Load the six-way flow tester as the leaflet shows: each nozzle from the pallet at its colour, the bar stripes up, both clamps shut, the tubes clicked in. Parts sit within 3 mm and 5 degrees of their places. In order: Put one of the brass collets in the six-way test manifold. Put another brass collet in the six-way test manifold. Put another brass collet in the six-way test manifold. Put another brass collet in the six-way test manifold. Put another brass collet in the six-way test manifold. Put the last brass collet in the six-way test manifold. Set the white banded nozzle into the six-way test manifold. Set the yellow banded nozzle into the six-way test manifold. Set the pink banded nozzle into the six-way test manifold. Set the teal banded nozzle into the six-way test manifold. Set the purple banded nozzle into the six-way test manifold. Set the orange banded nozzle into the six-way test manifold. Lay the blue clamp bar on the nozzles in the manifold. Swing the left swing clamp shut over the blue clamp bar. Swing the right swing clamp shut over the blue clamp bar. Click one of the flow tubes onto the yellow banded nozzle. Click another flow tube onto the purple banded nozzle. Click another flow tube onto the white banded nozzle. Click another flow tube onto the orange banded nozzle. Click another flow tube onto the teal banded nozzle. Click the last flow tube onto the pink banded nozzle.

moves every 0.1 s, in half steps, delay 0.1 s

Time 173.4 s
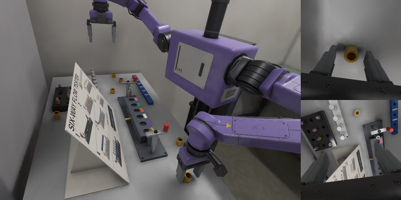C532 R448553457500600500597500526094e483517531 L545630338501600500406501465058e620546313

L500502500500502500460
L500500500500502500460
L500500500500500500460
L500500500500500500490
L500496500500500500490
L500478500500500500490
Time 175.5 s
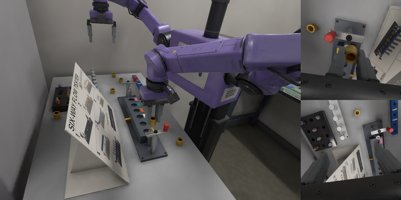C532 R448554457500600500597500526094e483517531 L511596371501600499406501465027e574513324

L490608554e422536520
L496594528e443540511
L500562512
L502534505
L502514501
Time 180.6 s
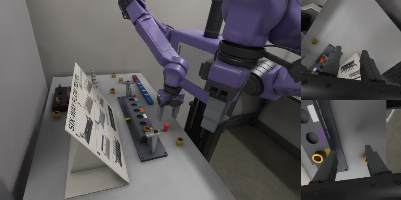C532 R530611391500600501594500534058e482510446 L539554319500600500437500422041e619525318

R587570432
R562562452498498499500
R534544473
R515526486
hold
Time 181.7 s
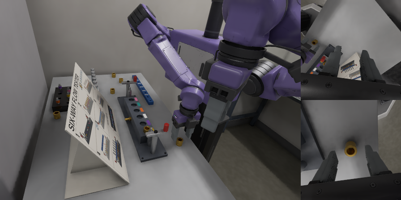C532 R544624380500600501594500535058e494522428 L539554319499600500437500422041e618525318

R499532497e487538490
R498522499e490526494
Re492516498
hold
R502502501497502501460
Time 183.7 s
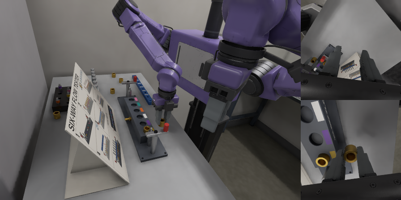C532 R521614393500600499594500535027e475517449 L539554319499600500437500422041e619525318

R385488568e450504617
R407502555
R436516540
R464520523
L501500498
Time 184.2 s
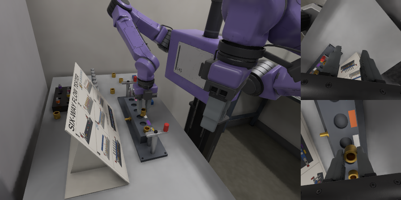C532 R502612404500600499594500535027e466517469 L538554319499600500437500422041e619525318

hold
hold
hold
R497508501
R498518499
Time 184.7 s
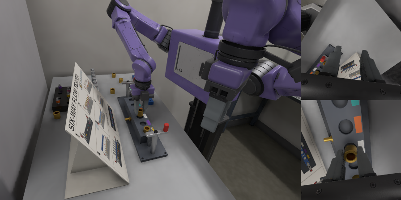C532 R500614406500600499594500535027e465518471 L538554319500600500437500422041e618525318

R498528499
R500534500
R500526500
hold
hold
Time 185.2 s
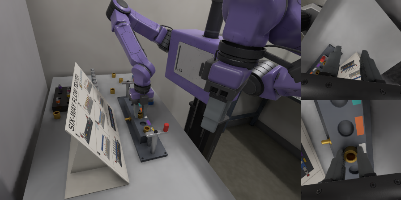C532 R500619405500600499594500535027e464520469 L539554319500600500437500422041e618525318

hold
hold
R500502500500500500513
hold
hold
hold
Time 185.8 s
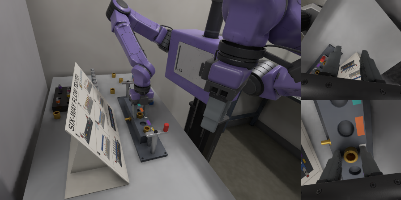C532 R499620405500600499594500535040e464521468 L538554319500600500437500422041e618525318

R500490500
R500474500e501492514
R500458500e503486520
R500450500
R499454502
hold
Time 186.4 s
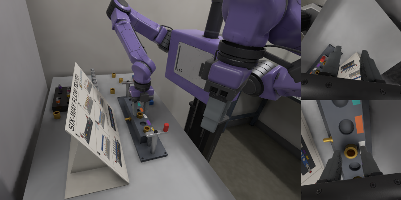C532 R499615405500600499594500535040e465519470 L538554319500600500437500422041e618525318

hold
hold
R500498500
hold
hold
B502500505
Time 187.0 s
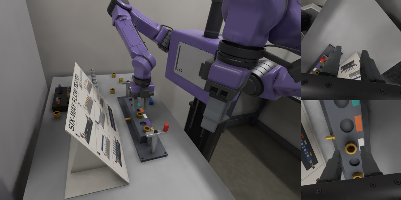C532 R499611406500600499594500535040e465517472 L539554319500600500437500422041e618525318

B509500519
B519501538
R499502495 L499502495 B527501553
L498504492 B529502558
B527501554
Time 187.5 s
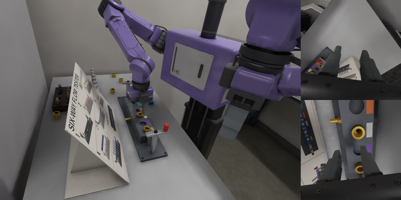C532 R498611393500600499589500545040e458517458 L546554311499600500446500416041e624525318

B521501542
B511500521
R502498507
L499496507
hold
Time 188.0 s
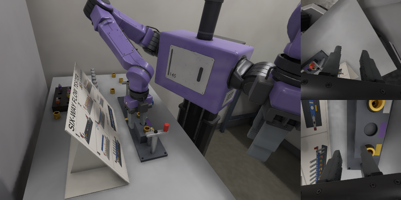C532 R497611381500600499585500553040e450517438 L554554304499600500455500411041e632525320

hold
R499500499 L498502496
hold
hold
hold
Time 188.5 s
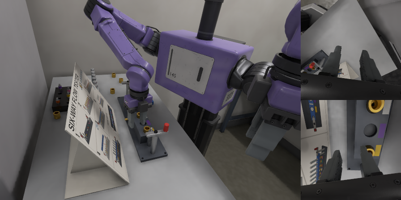C532 R497611381500600499585500553040e450517439 L553554304500600500455500411041e632525320

hold
hold
R488488511500500500518
R473476527500502500500
R451454553
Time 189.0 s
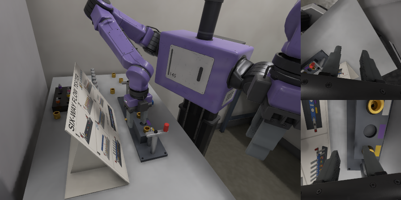C532 R496610382500600499585500553058e450516441 L553554304499600500455500411041e632525320

R432440571500504500500e475488625
R420428584500504500500e475496652
R413422589500506500500e483508664
R411420592e494518670
R411418592503506500500e503530666
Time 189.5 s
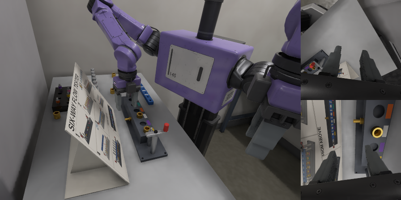C532 R484599395500600498586501551058e446515462 L553554305499600500455500411041e632525320

R411420595
R411420595503504500500
R408428598503504500500
R406438601501504501500e523602625
R402456605501504501500e524628609
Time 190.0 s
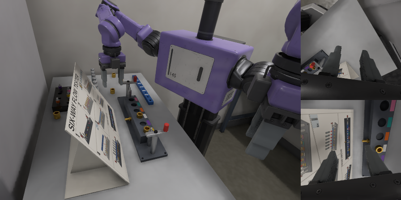C532 R467584413501600498588500548058e448524493 L553554305499600500455500411041e632525320

R398472607501506501500e526644592
R394490611504506501500
R392506610504506501500
R389522605504506501500e546612551
R383534594503506503500e543586538
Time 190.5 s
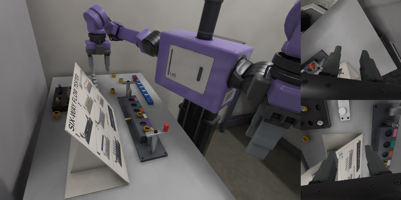C532 R446580435501600498589500545058e455555513 L553554305499600500455500411041e632525320

R377546573503506503500
R371558549503506503500
R369568518504506501500
R370574490503506500500
R377576461501506501500
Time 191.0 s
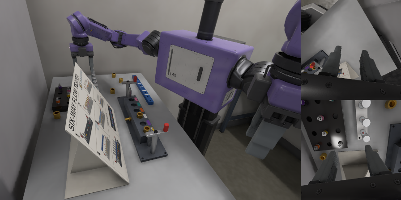C532 R425589443501600499591499542058e459561516 L553554305499600500455500411041e632525320

R387576438502506504500
R401572415500506506500
R414568398500506506500
R432568384498506506500
R451572374498506506500
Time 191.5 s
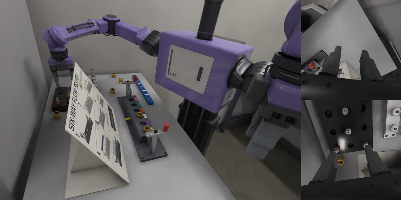C532 R406603431502600501592497538058e449541504 L553554305499600500455500411041e632525320

R478582377
R500588385497504503500
R512586411
R512576441
R508552470
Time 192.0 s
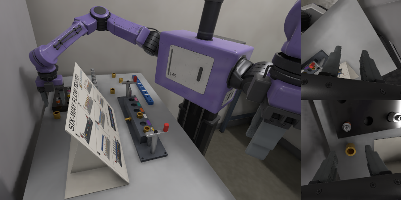C532 R403618410501600501594499535058e441531479 L553554304500600500455500411041e632525320

hold
R501512496
R500504497499500501500
hold
hold
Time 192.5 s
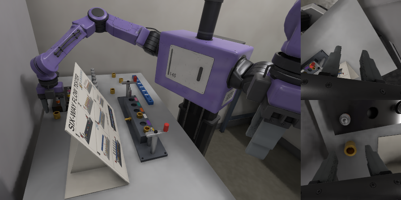C532 R404623408500600500594500535058e440532474 L553554305499600500455500411041e632525320

R500516500
R499530501
R499538501500502500500
R497534500
R499522499e497514497
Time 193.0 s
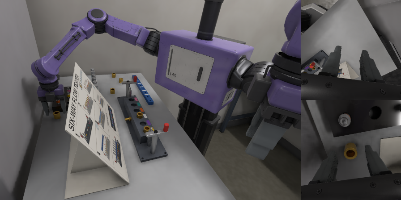C532 R403627407500600500594500535058e439534473 L553554305499600500455500411041e632525320

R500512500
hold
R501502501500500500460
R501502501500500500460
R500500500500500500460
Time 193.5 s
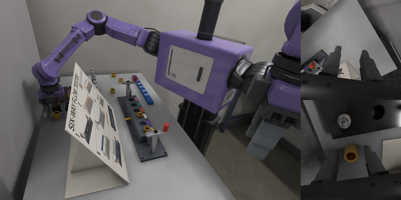C532 R403629407500600500594500534038e439535473 L553554305499600500455500411041e632525320

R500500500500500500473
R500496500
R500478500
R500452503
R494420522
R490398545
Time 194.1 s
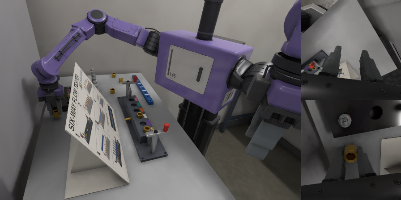C532 R403626408500600500594500534027e439534474 L553554304500600500455500411041e632525320

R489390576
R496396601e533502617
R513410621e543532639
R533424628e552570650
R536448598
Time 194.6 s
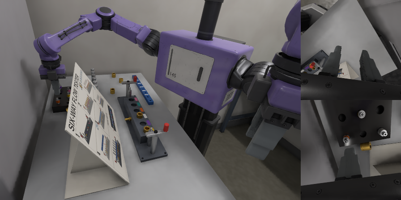C532 R403607423500600499594501534000e444532491 L553554304500600500455500411041e632525320

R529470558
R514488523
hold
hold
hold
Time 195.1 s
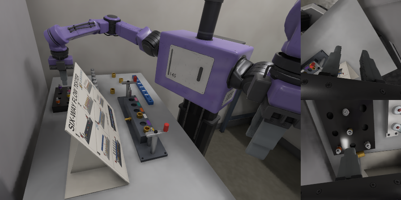C532 R407602433500600500594500534000e450541505 L553554304500600500455500411041e632525320

hold
R510512485496498496540
R519526466490496491540
R532542446485494484539
R539552435480492480500
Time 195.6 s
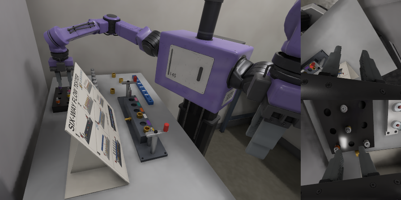C532 R408604431503600497594499535042e449540504 L553554305499600500455500411041e632525320

R541560435480492480500
R540564442482494481500
R536564457486496485500
R529562470
R522558482
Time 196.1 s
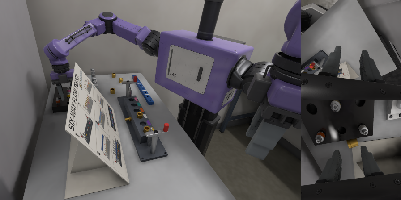C532 R416615420515598488591491540042e446538498 L553554305500600500455500411041e632525320

R516552490
R512538495
hold
R503508500499500501500
R500502500
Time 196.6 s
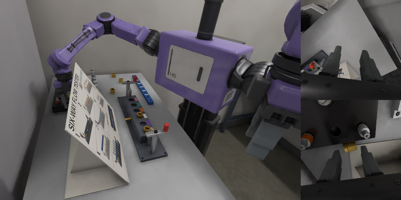C532 R418623418516598486591491540042e445538495 L553554305500600500455500411041e632525320

hold
hold
R501512499
R504524496
R505534494
R505536494
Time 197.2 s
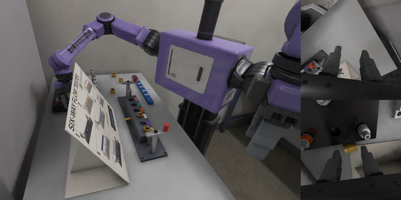C532 R418624418515598486591491540042e444538495 L553554305499600500455500411041e632525320

R504532496
R504526496
R503516497
hold
hold
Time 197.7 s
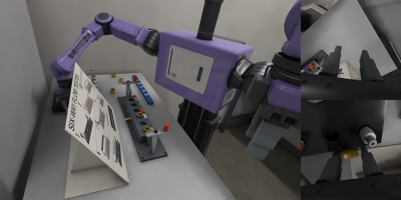C532 R419630417515598486591491540042e443539492 L553554305500600500455500411041e632525320

R500500500500500500460
R500500500500500500460
R500500500500500500460
hold
R500498500
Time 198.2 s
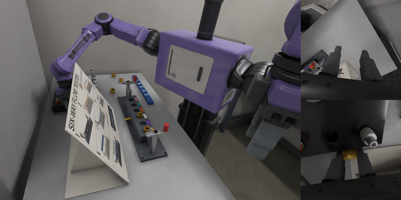C532 R419630417515598486591491540028e443539492 L553554305499600500455500411041e632525320

R499482499
R497462500e505502512
R494442500
R492430503
R482418508
R473412519500498500500
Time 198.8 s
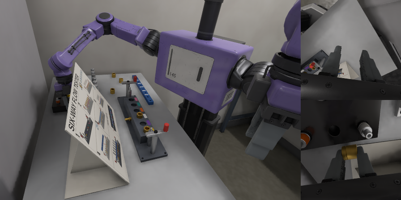C532 R418624417515598486591492540028e444538495 L553554305500600500455500411041e632525320

R462408533501494501500
R456410547504490504500
R453418562509478511500
R454428574512468516500
R455438581516460522500
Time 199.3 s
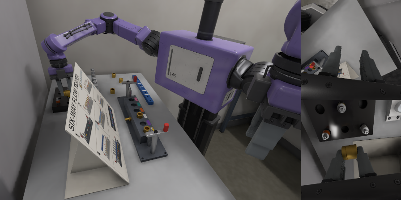C532 R412607423514598487590493544028e447538500 L553554305500600500455500411041e632525320

R457446582517458523500
R463456572514462520500
R471464557512470516500
R481478537
R490488520505490507500
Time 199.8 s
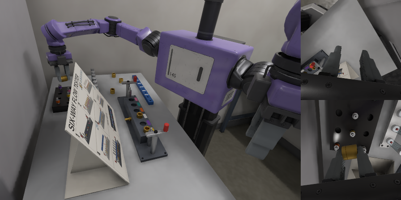C532 R405597437503600498577499564028e451543507 L553554305499600500455500411041e632525320

hold
hold
hold
hold
B498500496
B493500484
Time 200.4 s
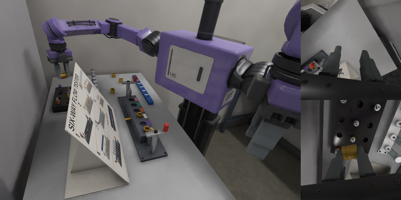C532 R403596439500600500574500567028e451545508 L553554305500600500455500411041e632525320

B486500465
R502498507 L500498506 B478501447
B473502433
R503498510 L500496507 B470502427
B470502427
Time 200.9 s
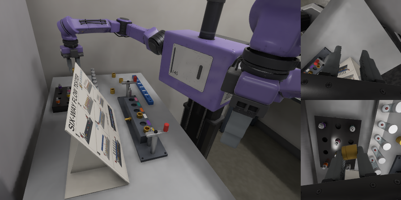C532 R411596465500600500582500557028e467545527 L543554312500600500444500417041e623525318

B471502433
B476502443
B483501459
R497498497 B491501479
R496500494 L498502495
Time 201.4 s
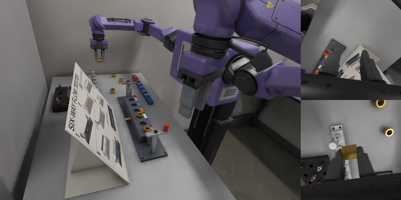C532 R432596506499600499592501539028e500546554 L528553329499600500428500431041e607525316

R495500491 L498504493
hold
hold
hold
hold
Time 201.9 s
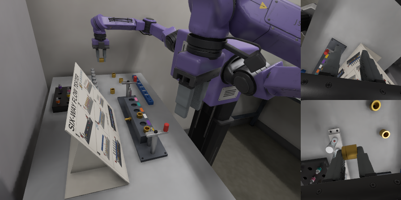C532 R432596506500600500593500538028e501545555 L527554328500600500427500432041e606525316

L500500500
hold
hold
hold
hold
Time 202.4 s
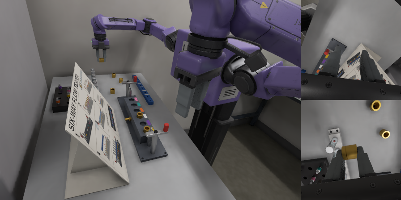C532 R432596506500600500593500538028e501545555 L527554329500600500427500431041e606525316

hold
hold
R506508496500492500500 B500500500
R514516491500484500500
R527532485500472500500
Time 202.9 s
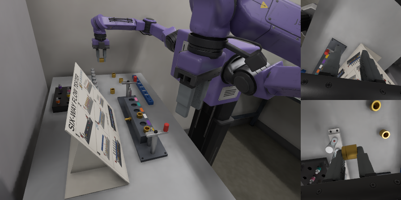C532 R432596506500600500592500539028e501545555 L527554329500600500427500431041e606525316

R537542478500462500500
R543552474500454500500
R545556473500450500500
R548558472500450500500
R548558472500448500500
